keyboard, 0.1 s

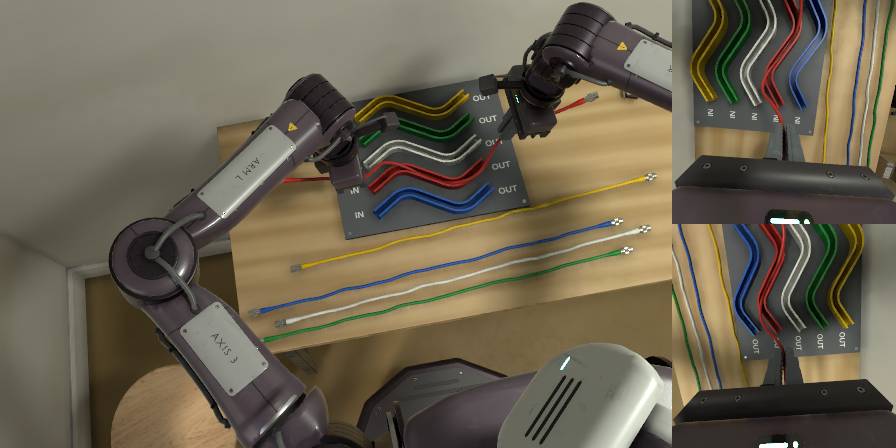R 235 992 499, -18 98 -4, -17 0 99, 4. L -28 992 421, 19 98 4, 18 0 -98, 4. Base. Camera 1112, -6 95 32, 100 6 0

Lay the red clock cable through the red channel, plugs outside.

R> a4 f1 w6 q1 x4 L> d4 f3 s6 q1 x4
